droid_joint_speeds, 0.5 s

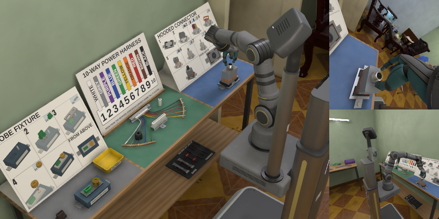R joints 10 14 -10 96 -35 78 107, 402 -226 120, 1 0 -100, -45 -89 -1, 20, tips 10 17 104, 17 62 106, 6 38 53. Torso joints 416. Base. Camera -548 1381 1372, 50 -58 -64, -77 -63 -2

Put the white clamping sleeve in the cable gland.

[-0.32, -0.02, 0.23, -0.13, -0.03, 0.18, -0.03, 0.64, 0.003, -0.004, 0.000, -0.006, 0.004, -0.001, 0.000, 0.000, 0.013, 0.000, 0.000, 0.000, 0.000]
